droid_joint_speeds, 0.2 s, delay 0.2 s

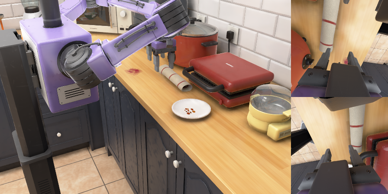R joints 118 18 64 94 -38 -87 8, 483 -25 106, 1 0 -100, 99 -11 1, 58. L joints 115 30 65 93 -42 -92 -13, 523 108 106, 1 0 -100, -99 11 -1, 57. Torso joints 768. Base. Camera -163 -1042 606, 42 78 -47, 87 -49 -3

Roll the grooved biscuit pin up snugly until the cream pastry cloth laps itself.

[0.20, 0.31, -0.03, 0.44, 0.02, -0.01, 0.11, 0.21, 0.24, 0.35, -0.05, 0.50, 0.04, -0.06, 0.16, 0.22, -0.006, 0.000, 0.000, 0.00]
